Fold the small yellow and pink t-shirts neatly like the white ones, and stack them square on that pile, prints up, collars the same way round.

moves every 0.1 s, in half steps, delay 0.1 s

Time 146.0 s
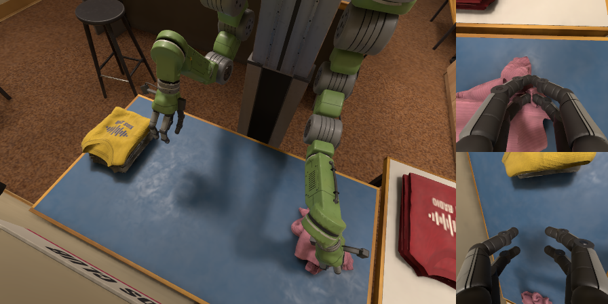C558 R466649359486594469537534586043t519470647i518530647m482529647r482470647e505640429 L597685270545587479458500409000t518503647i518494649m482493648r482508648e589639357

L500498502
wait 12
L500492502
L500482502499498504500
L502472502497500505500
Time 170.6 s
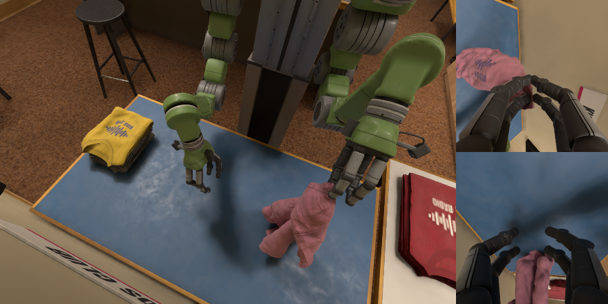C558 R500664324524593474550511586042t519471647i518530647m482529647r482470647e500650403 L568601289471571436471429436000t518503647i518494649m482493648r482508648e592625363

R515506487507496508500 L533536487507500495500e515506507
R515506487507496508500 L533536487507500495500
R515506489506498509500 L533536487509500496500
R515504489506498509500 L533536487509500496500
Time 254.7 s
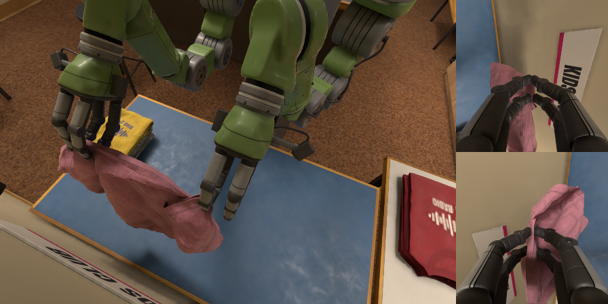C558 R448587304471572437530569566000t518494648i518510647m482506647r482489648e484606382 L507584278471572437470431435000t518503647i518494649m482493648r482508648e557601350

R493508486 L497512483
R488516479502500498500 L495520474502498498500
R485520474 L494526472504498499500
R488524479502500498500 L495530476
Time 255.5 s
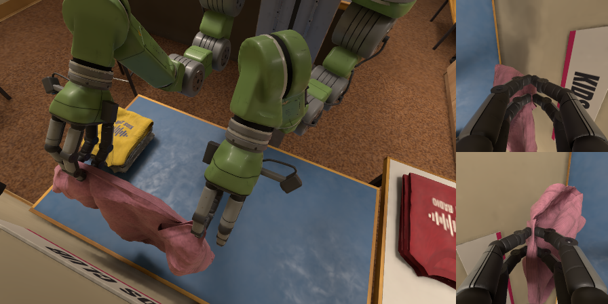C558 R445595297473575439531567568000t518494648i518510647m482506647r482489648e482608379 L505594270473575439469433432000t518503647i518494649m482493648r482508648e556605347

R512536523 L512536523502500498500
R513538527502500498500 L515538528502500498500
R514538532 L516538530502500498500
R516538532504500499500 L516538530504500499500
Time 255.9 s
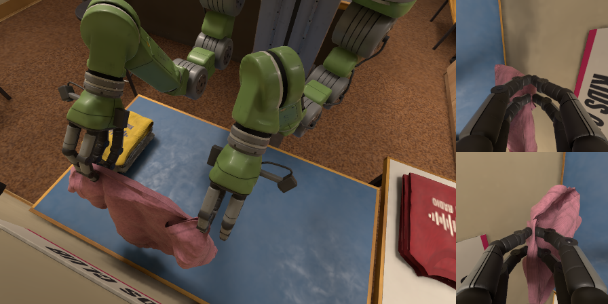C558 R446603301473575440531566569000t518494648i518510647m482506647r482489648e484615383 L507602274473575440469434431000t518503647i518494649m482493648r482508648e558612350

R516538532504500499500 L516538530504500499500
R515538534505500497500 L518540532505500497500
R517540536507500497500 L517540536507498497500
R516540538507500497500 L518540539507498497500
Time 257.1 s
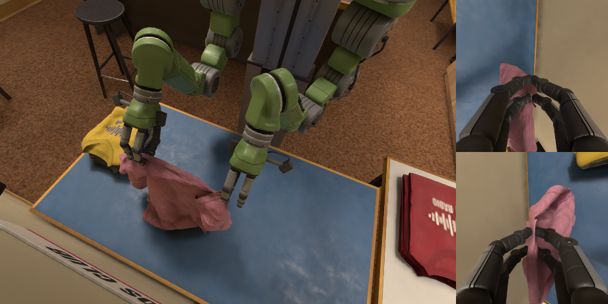C558 R457630325477583449534556575000t518494648i518510647m482506647r482489648e494634405 L518629298477583449466444424000t518503647i518494649m482493648r482508648e572631368

R518540541505500497500 L518540539505500497500
R518542541504500499500 L520542539505500497500
R517538536504500499500 L519540537505500497500
R512524523 L513524523
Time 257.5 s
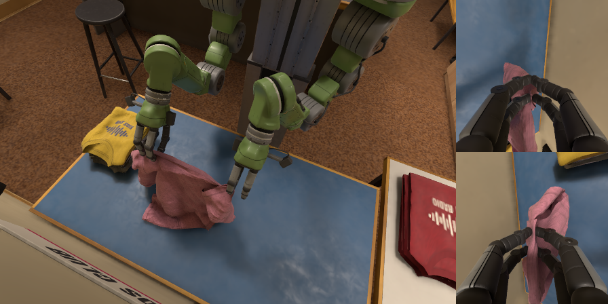C558 R461639333478584451535554577000t518494648i518510647m482506647r482489648e498640413 L521637306478585451465447423000t518503647i518494649m482493648r482508648e577636375

L506508509
hold
L500500500
R502498502
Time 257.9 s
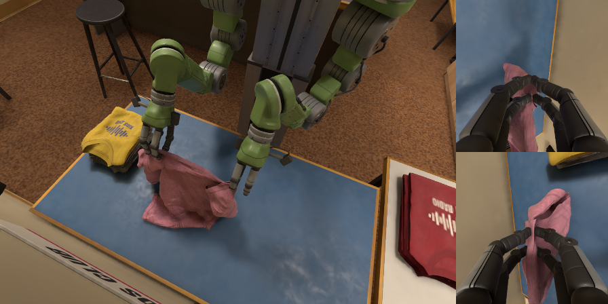C558 R462642336478585452535552578000t518494648i518510647m482506647r482489648e500641416 L523641309479585452465448422000t518503647i518494649m482493648r482508648e579638377

R503500507 L503502505
R510516520502500498500 L510516520502500500500
R515534534504500499500 L517532534504500499500
R518540541504500499500 L520540539
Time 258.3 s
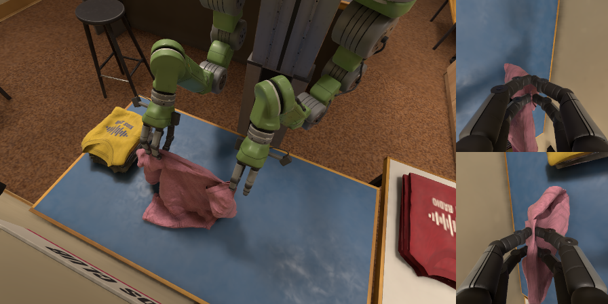C558 R463643337479586453535552578000t518494648i518510647m482506647r482489648e501642418 L523642310479586453465449422000t518503647i518494649m482493648r482508648e580639378

R520540541504500499500 L520542541504500499500
R518542541505500497500 L518542539505500497500
R518542541505500497500 L518542539505500497500
R518542539505500497500 L518542539505500497500
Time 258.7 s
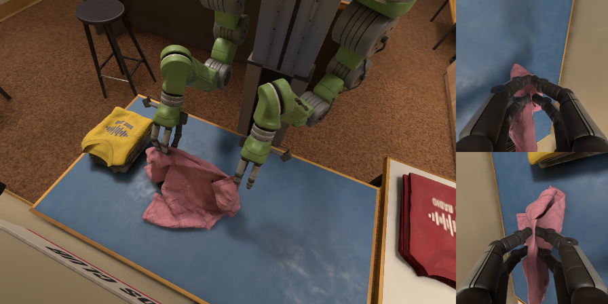C558 R467652346480587456536549580000t518494648i518510647m482506647r482489648e505646427 L527651319480587456464451420000t518503647i518494649m482493648r482508648e587644385

R518542539504500499500 L518542541505500497500
R518544541505500497500 L518544541505500497500
R518544541505500497500 L520544541506500499500
R518544541507500497500 L520544541506500499500
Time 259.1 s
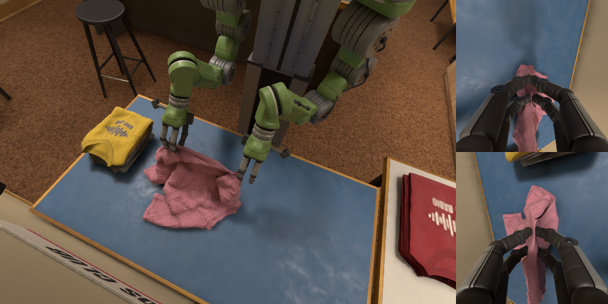C558 R470662354481589458537546581000t518494648i518510647m482506647r482489648e510649437 L531661327482589458463455419000t518503647i518494649m482493648r482508648e594647391

R520544541 L520544541505500497500
R520544541504500499500 L518544541505500497500
R518542541505500497500 L518542539505500497500
R516540540507500497500 L518542539507500497500
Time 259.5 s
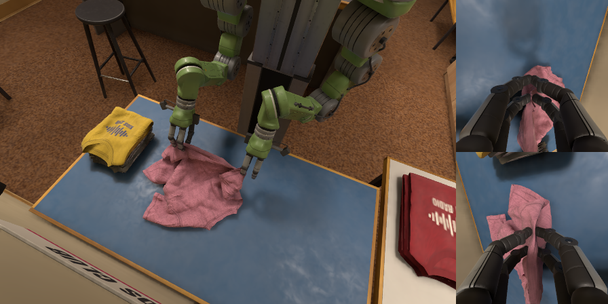C558 R474671363483591462537542583000t518494648i518510647m482506647r482489647e515651448 L534670336483591462463458417000t518503647i518494649m482493648r482508648e602650396

R516538538 L516540538
R517534536505500497500 L517536536504500499500
R515532534505500497500 L517532534505500497500
R514530532505500497500 L516530532505500497500
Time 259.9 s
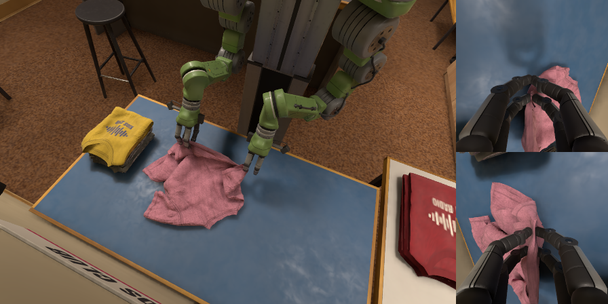C558 R478680371484592465538538584000t518494648i518510647m482506647r482489647e520650457 L538679344484592465462462416000t518503647i518494649m482493648r482508648e610651400

R516530532504500499500 L514528532505500497500
R514526532504500499500 L514526530506500499500
R514526532505500497500 L514526530506500499500
R512524529505500497500 L514524530505500497500
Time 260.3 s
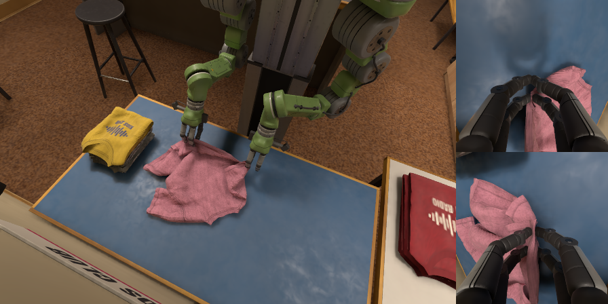C558 R481686378485594468538535585000t518494648i518510647m482506648r482489647e523648464 L541685350486594468462465414000t518503647i518494649m482493648r482508648e615652402

R511522527504500499500 L513522527505500497500
R510516522504500499500 L510518520
R507510514 L507510514
R503504507 L503504507
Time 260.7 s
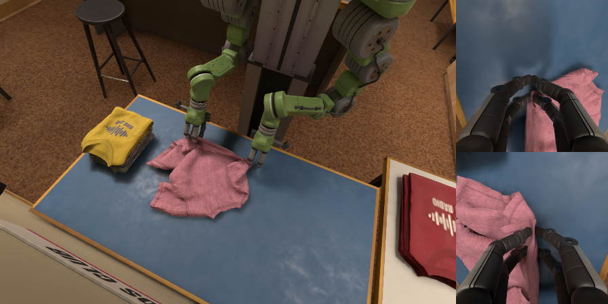C558 R484691383487595471539532586000t518494648i518510648m482506648r482489647e526647469 L544690356487595471461468413000t518503647i518494649m482493648r482508648e620651403

L502502502
R500500500
hold
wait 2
R498500500
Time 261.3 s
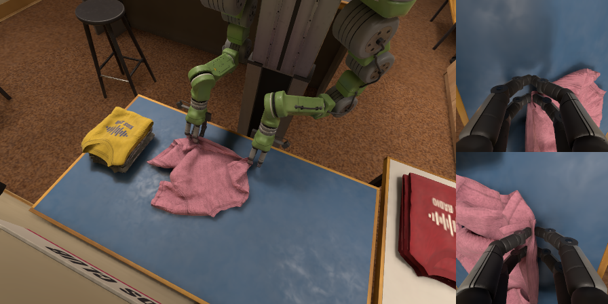C558 R484691384487595471539532587000t518494648i518510648m482506648r482489647e526646469 L544690357487595471461469413000t518503647i518494649m482493648r482508648e621651403

L498500500
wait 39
Lt500474483i500540471m500538473r500462473
Lt500484490i500528483m500526484r500473484
Lt500498497i500508494m500508495r500491495
Lt501506500i500497498m500498499r500501499
Lm500498499r500502499
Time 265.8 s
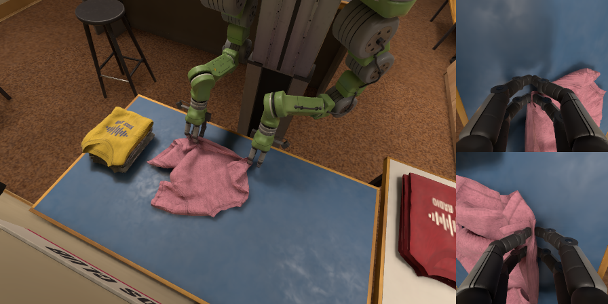C558 R484691384487595471539532587000t518494648i518510648m482506648r482489647e526646469 L544690357487595471461469413000t518505647i518494648m482493648r482508648e620651403

Lm500498499
Lt500501500i500498500r500501499
R500500500
L500500500502500500500t500503500i500497500m500497500r500502500
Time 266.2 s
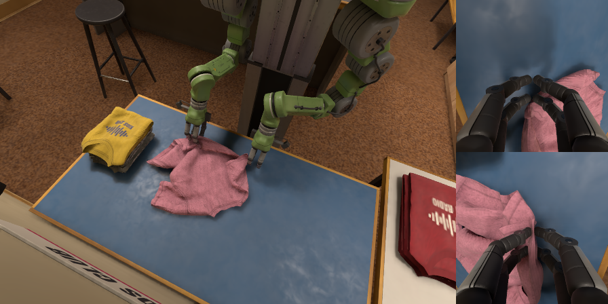C558 R484691384487595471539532587000t518494648i518510648m482506648r482489647e526646469 L544690357487595471461469413002t519509647i518491647m482491646r482510646e620651403

hold
L498500500t500504500i500496500m500496501r500504501
Lt500503500i500496500
Lt500503500i500496500m500496500r500504500
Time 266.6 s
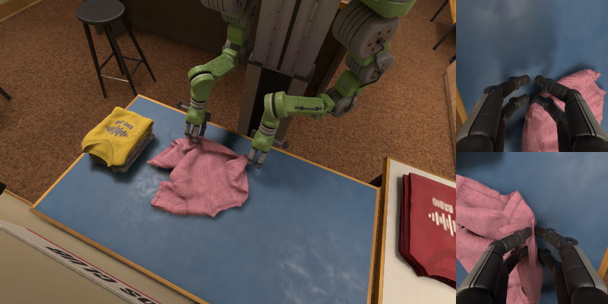C558 R484691384487595471539532587000t518494648i518510648m482506648r482489647e526646469 L544690357487595472461469413008t519512647i518488647m482488646r482511646e620651403

L500502500t500504500i500496500m500496500r500504500
Li500497500r500504500
L498502500t500504500i500495500m500496500r500505500
hold
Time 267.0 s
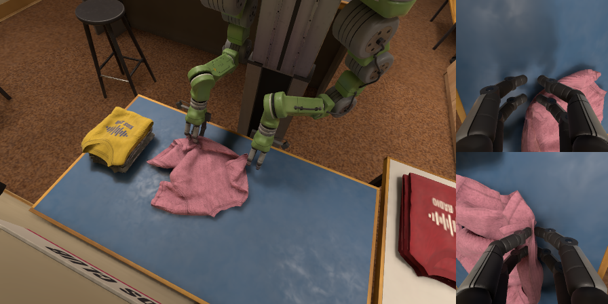C558 R484691384487595471539532587000t518494648i518510648m482506648r482489647e526646469 L544691357487595472461469413016t519517647i518484647m482484647r482516647e620651403

Lt500503500i500496500m500496500r500504500
hold
hold
hold
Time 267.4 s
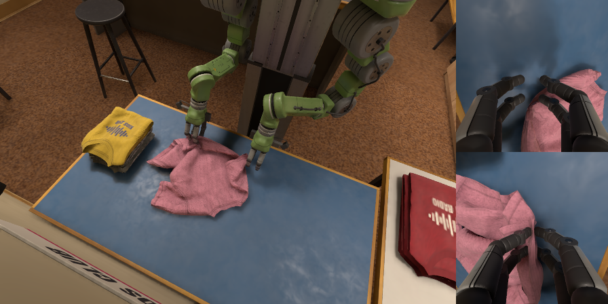C558 R484691384487595471539532587000t518494648i518510647m482506648r482489647e526646469 L543691357487595472461469413025t519520647i518479647m482479647r482521647e620652403

hold
L500490500502506498500
L500476500506512499500
L500464498510518500500
L501458496513522499500
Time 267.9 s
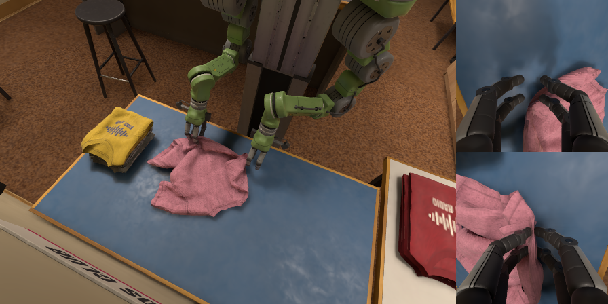C558 R484691384487595471539532587000t518494648i518510647m482506648r482489647e526646469 L544689357486596475457471414025t519520647i518479647m482479647r482521647e619651403

L501462496513524499500
L501472496513526499500
L497484495513526499500
L491490494513526499500
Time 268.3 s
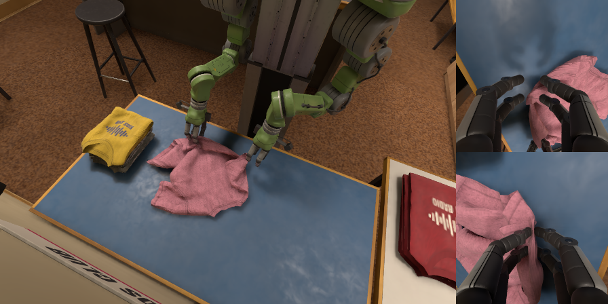C558 R484691384487595471539532587000t518494648i518510647m482506648r482489647e526646469 L544681357484598486443479421025t519520647i518479647m482479647r482521647e614649404

L485492495513528499500
L481494494512528501500
L475494493512528501500
L471494492512528501500
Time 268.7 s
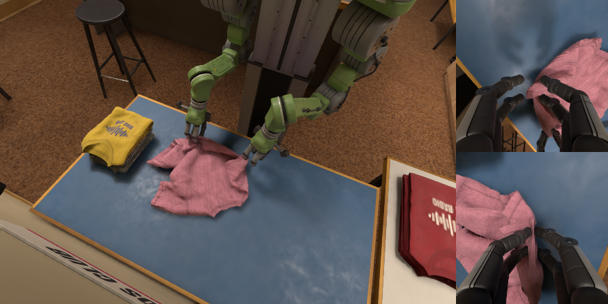C558 R484691384487595471539532587000t518494648i518510647m482506648r482489647e526646469 L541679356483598499428487432025t519520647i518479647m482479647r482521647e607647401

L469496493512528501500
L466496495512528501500
L466496495512528501500
L466498495512528501500
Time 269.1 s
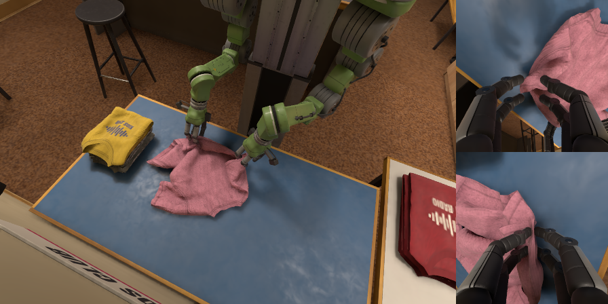C558 R484691384487595471539532587000t518494648i518510647m482506648r482489647e526646469 L534679355484598512415492448025t519520647i518479647m482479647r482521647e599644394

Re500502500 L468498495512528501500e465470470
Re500504500 L470500498510526500500e467468473
L472502498510524500500
L474508499510520500500
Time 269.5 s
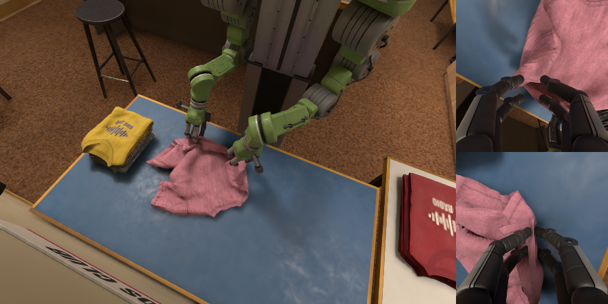C558 R484691384487595471539532587000t518494648i518510647m482506648r482489647e526647469 L527678354488597523406497466025t519520647i518479647m482479647r482521647e591638388

Re500502500 L473516501509518498500e470486477
L477524501509516498500e474492480
L481522502506512499500e479498485
Re498492498 L487516501504510501500
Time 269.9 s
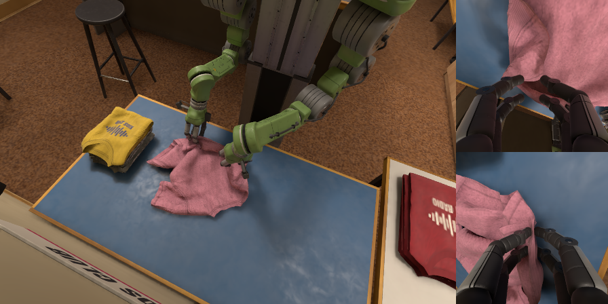C558 R484691384487595471539532587000t518494648i518510647m482506648r482489647e526647469 L522682354494595532402500479025t519520647i518479647m482479647r482521647e584635382

L493508503
hold
hold
hold
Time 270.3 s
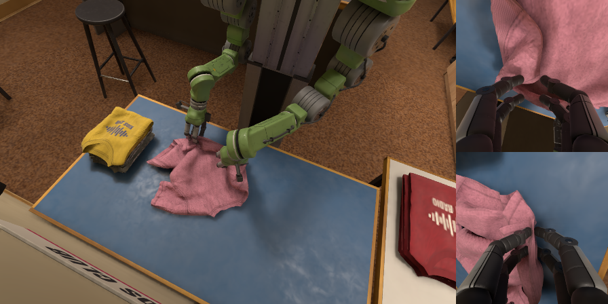C558 R484691384487595471539531587000t518494648i518510647m482506648r482489647e526647469 L520684355495594534401501484025t519520647i518479647m482479647r482521647e582635381

L497504504
L492508507
L490512510
L490516510
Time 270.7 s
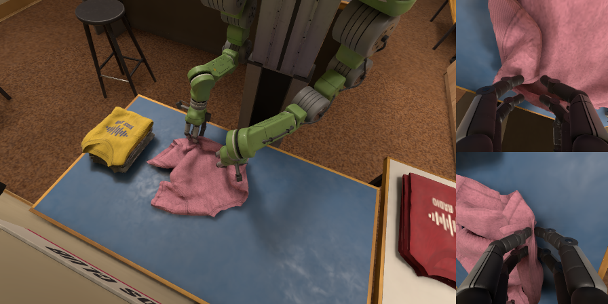C558 R484691384487595471539531587000t518494648i518510647m482506648r482489647e526647469 L519685355495594534401500484025t519520647i518479647m482479647r482521647e582636381

L492520507
L497518504
L502518500
L502518500
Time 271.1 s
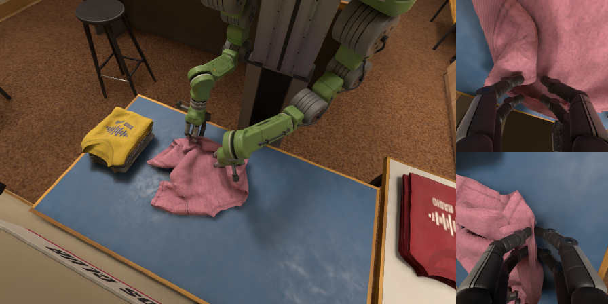C558 R484691384487595471539531587000t518494648i518510647m482506648r482489647e526647469 L517689357495594534401501484025t519520647i518479647m482479647r482521647e581638381

L502516500
L502510500
L500504500
hold
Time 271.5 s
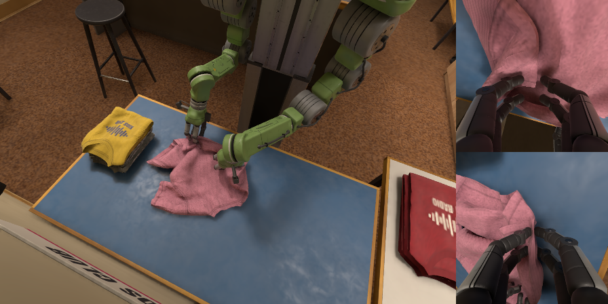C558 R484691384487595471539531587000t518494648i518510647m482506648r482489647e526647469 L517692356495594534401501484025t519520647i518479647m482479647r482521647e582640381

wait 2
Lt500494500i500505500m500505500r500495500
hold
Lt500494500i500505500m500505500r500494500
Lt500494500i500505500m500506500r500494500
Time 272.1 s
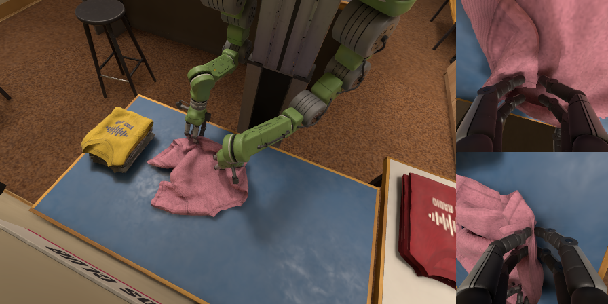C558 R484691384487595471539531587000t518494648i518510647m482506648r482489647e526647469 L517692356495594534401500484018t519516647i518482647m482482647r482518647e582640381

Lt500494500i500505500m500505500r500494500
Lt500494500i500505500m500506500r500494500
Lt500494500i500505500m500506500r500494500
Lt500494500i500505500m500506500r500494500
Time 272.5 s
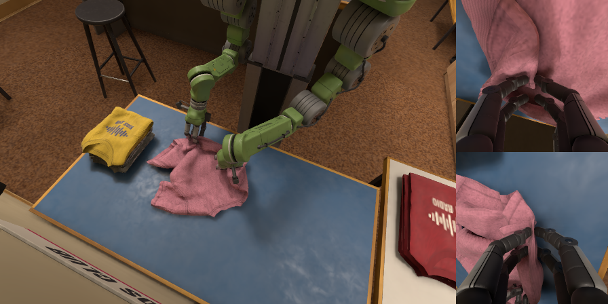C558 R484691384487595471539531587000t518494648i518510647m482506648r482489647e526647469 L517692356495594534401500484005t519509647i518487647m482488647r482512647e582640381

Lt500494500i500506500m500506500r500494500
Lt500494500i500506500m500506500r500494500
Lt500494499i500508499m500506500r500493500
Lt500491496i500511496m500509496r500491496
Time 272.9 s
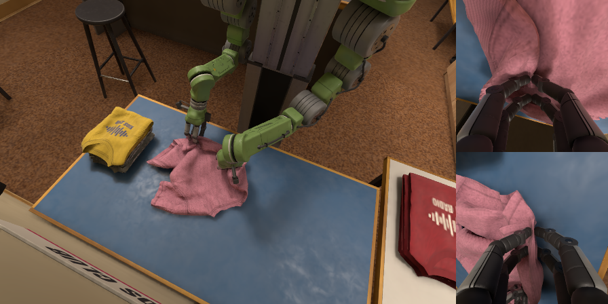C558 R484691384487595471539531587000t518494648i518510647m482506648r482489647e526647469 L517692356495594534401500484000t519505649i518489648m482493648r482507648e582640381

Lt500481489i500526486m500524486r500476486
Lt500472482i500539475m500536475r500464475
Lt500469480i500543470m500539471r500461471
Lm500539472
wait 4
L504494501
L506490501
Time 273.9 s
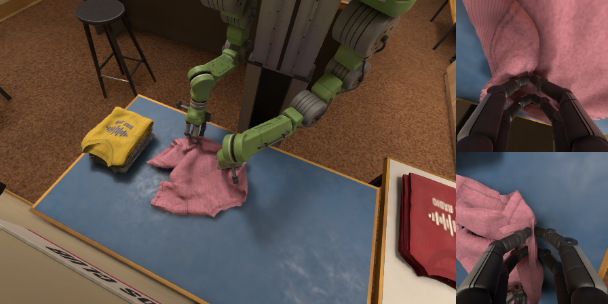C558 R484691384487595471539531587000t518494648i518510647m482506648r482489647e526647469 L517692356495594534401500484000t519503648i518490649m482495647r482504647e582640381

L508482502
L508476500502498500500
L508476500
L508476500
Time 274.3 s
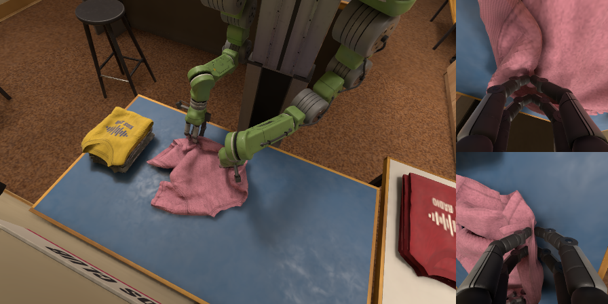C558 R484691384487595471539531587000t518494648i518510647m482506648r482489647e526647469 L519688356494594534402500483000t519503648i518490649m482495647r482504647e583639382

L510476500
L510476500
L508474500
L508476500500500502500
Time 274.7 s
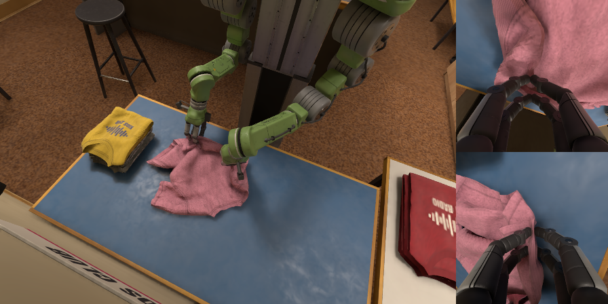C558 R484691384487595471539531587000t518494648i518510647m482506648r482489647e526647469 L520683356494594534402500483000t519503648i518490649m482495647r482504647e583636382

L506480499
L506486501
hold
hold
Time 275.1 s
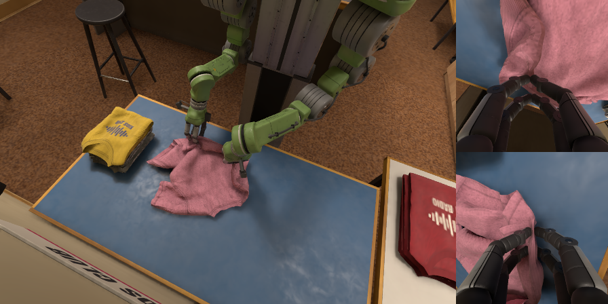C558 R484691384487595471539531587000t518494648i518510647m482506648r482489647e526647469 L521680356493594534402499482000t519503648i518490649m482495647r482504647e584634382

L500498500
hold
L502498500
R502494500 L507492497498496502500
R500488500 L513482495497490505500
R500480498 L520472490496484509500
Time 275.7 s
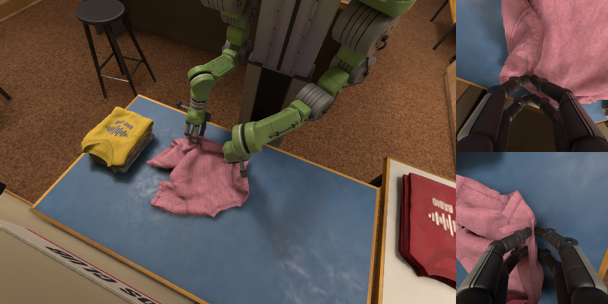C558 R484691384487595471539531587000t518494648i518510647m482506648r482489647e526647469 L522679356493594534402499482000t519503648i518490649m482495647r482504647e585634383

R501474496 L523464487495480513500
R499470494502500500500 L524460485493478515500
R498470491 L524458485493478515500
R496468489 L522458484493478515500
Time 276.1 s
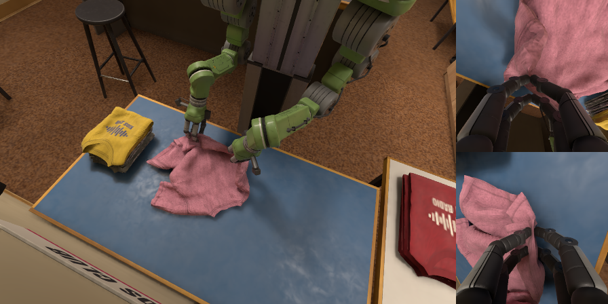C558 R483686383487595472539531587000t518494648i518510647m482506648r482489647e525647467 L526672353480594528406489468000t519503648i518490649m482495647r482504647e591635387

R497466487 L520458484495478513500
R497464487 L518458483495478513500
R497464485 L516456483493478513500
R495462485 L515456485493478513500
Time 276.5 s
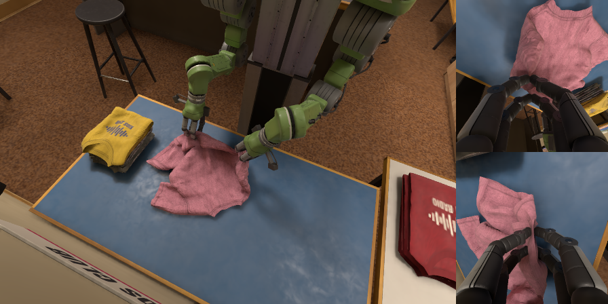C558 R483679380487595472539531587000t518494648i518510647m482506648r482489647e522647462 L530663349466592519414477454000t519502647i518490649m482495647r482504647e596636391

R495462485 L515454485493478513500
R494458482498502502500 L514452482492480511500t499472481
R494456478493502503500 L510450480492482511500
R493452474493500503500 L507448477492482509500
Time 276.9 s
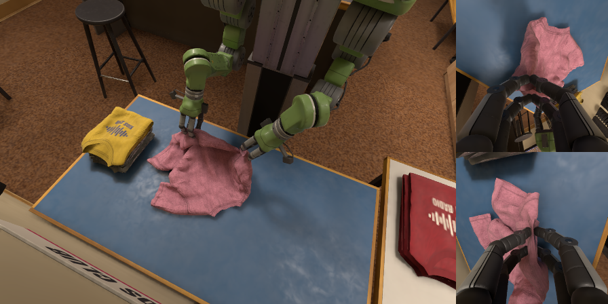C558 R481671377487595471539532586000t518494648i518510647m482506648r482489647e519647456 L532653345455589507425467443000t519502647i518490649m482495647r482504647e598637393

R492450472493500503500 L505446475490484508500i500541471
R491448467493500503500 L504444472490484508500
R489446465493500503500 L502444472490482508500
R487444463493500503500 L500444471490482508500t500504500i500504498m500501499r500500499
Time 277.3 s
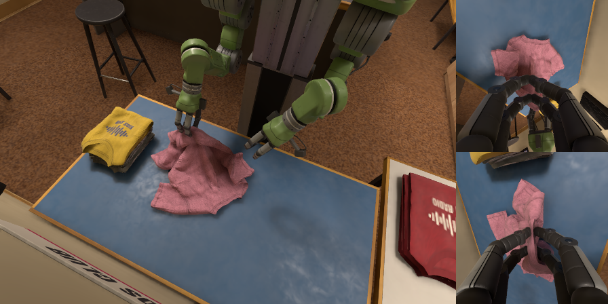C558 R480660370485593467539537585000t518494648i518510647m482506648r482489647e515645449 L533641339449586496435458437000t519500646i518491648m482495647r482504647e597636392

R487442463493500503500 L500444469490482508500
R487442463493500503500 L498444469490482508500m500501499r500499499
R488442461493500505500 L496444469490482508500t500481489i500531482m500529482r500471482
R488444461493500505500 L494444468490484510500t500481490i500529483m500528484r500472483
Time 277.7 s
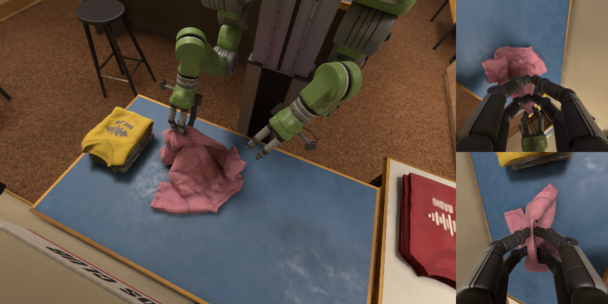C558 R477648362483591463538541583000t518494648i518510647m482506647r482489647e511641439 L533629332446582482447450432000t519505647i518492648m482494647r482507647e594634387

R489448465493500503500 L496448471490484508500t499489495i500519491m500518491r500482491
R492468480494500501500 L497468483495490505500t499497499i500507497m500506497r500494497
R497488493 Lt500499499i500506498m500504498r500495498
Re503488507 L502498502i500505498r500495498
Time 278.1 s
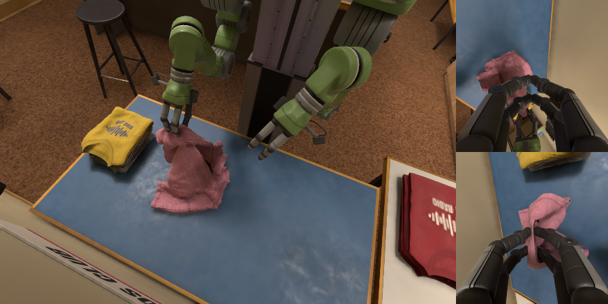C558 R474639355481589459537545581000t518494648i518510647m482506647r482489647e507636431 L532619325444578472457444430000t518504646i518493647m482495647r482506647e591632382

Li500506497r500495497
hold
R502498502
hold
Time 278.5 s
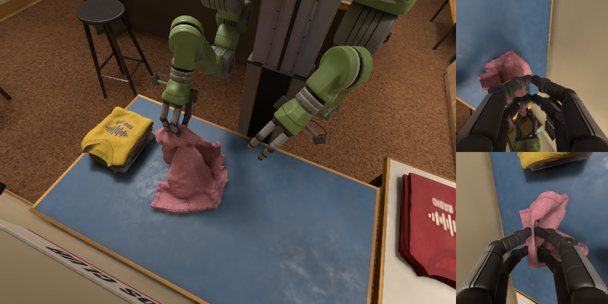C558 R474638355481589459537546581000t518494648i518510647m482506647r482489647e507636432 L532619326443578472457443430000t519506646i518493647m482494647r482506647e591632382

R502498502 Li500505498
Lm500504498
Lt500498499r500495498
hold
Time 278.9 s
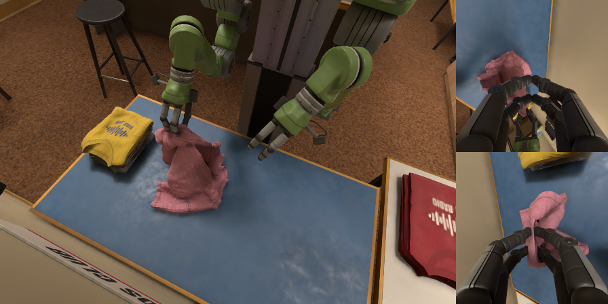C558 R474638355481589458537546581000t518494648i518510647m482506647r482489647e507636432 L532619325443578472457443430000t519505646i518493647m482494647r482507647e591632382

hold
R500496500 L500496500498498500500m500504498
R497478487498500502500 L498478489495496503500t500498499
R491458474495500503500 L495458476493492505500t500498499r500496498
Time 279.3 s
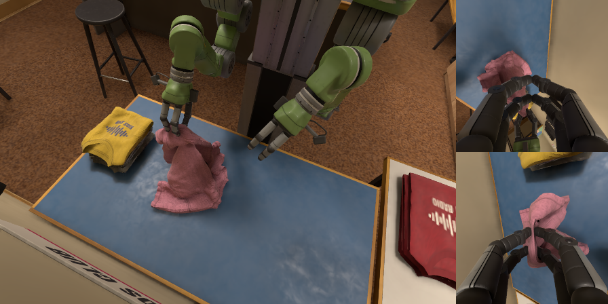C558 R474638354481589458537546581000t518494648i518510647m482506647r482489647e507636432 L532619325444578472457443430000t519506646i518493647m482494646r482506646e591632382

R487448467493500503500 L492448470493492505500t500498498
R485448464491500504500 L490448469493496505500i500504498
R487448465491500504500 L490448469491496504500
R487446465491500504500 L488446469491496504500
